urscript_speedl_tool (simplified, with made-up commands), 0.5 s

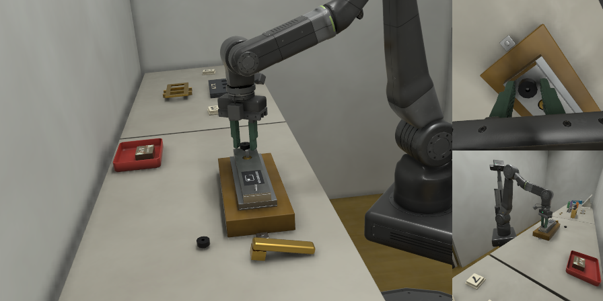R 8 450 1111, 0 100 0, 87 0 -48, 35. Base. Camera 1394, -3 39 92, 100 9 0

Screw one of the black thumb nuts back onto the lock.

speedl(in_tool([-0.001, -0.001, 0.000, 0.00, 0.00, -2.05]), a=5)
rq_move(174)
set_base([0.000, 0.000, 0.000])
